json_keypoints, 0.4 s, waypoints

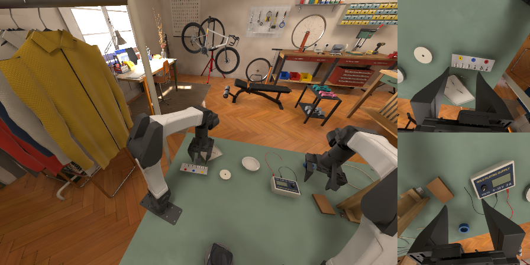R 399 -292 118, 2 1 -100, 4 100 2, 75. L 283 209 126, 0 -1 -100, -20 98 -1, 60. Camera -84 37 655, 69 33 -65, 43 -90 0
{"right": {"points": [396.2, -294.2, 238.2, 397.0, -339.9, 117.5, 400.6, -245.0, 119.0]}, "left": {"points": [283.0, 210.7, 245.7, 275.1, 248.8, 125.3, 291.5, 170.2, 126.1]}}

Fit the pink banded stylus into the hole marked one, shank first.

{"done": true}
